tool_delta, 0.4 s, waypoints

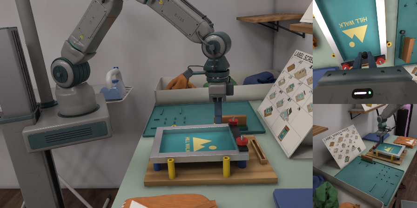R 160 319 760, 0 100 1, 23 -1 97, 17. Base. Camera 1256, -3 32 95, 99 10 0

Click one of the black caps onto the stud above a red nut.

R446432483500500500483 B500500500
